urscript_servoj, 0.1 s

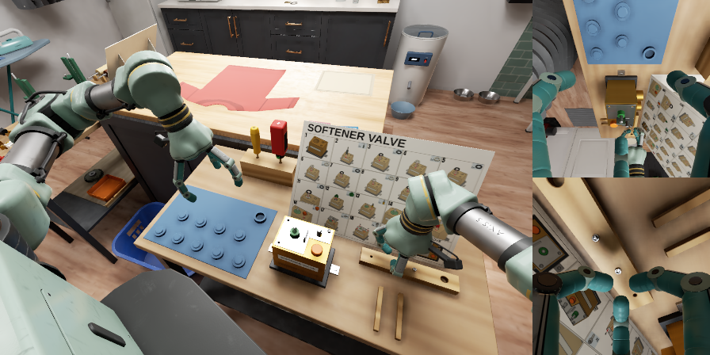R joints 84 25 -103 78 -118 88 72, 565 -142 47, 0 0 -100, -74 68 0, 20, tips 0 -18 133, 15 9 132, -16 9 133. L joints 77 65 -60 130 -117 111 76, 384 247 238, 8 -27 -96, 68 72 -14, 109, tips 0 63 147, 54 -31 147, -55 -31 147. Torso joints 447. Base. Camera 178 -125 651, 49 49 -72, 64 -76 -8
servoj([1.4610, 0.4330, -1.7901, 1.3684, -2.0682, 1.5302, 1.2488]) # right
rq_move(219) # right
set_thumb([0.000, -0.018, 0.133]) # right
set_index([0.015, 0.009, 0.132]) # right
set_middle([-0.016, 0.009, 0.133]) # right
servoj([1.3365, 1.1266, -1.0514, 2.2632, -2.0419, 1.9366, 1.3322]) # left
rq_move(59) # left
set_thumb([0.000, 0.063, 0.147]) # left
set_index([0.054, -0.031, 0.147]) # left
set_middle([-0.055, -0.031, 0.147]) # left
set_torso([0.447])
set_base([0.000, 0.000, 0.0000])

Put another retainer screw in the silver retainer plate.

servoj([1.4549, 0.4349, -1.7909, 1.3594, -2.0711, 1.5228, 1.2457]) # right
set_middle([-0.016, 0.009, 0.132]) # right
rq_move(58) # left
set_index([0.054, -0.031, 0.146]) # left
set_base([0.000, 0.000, -0.0001])
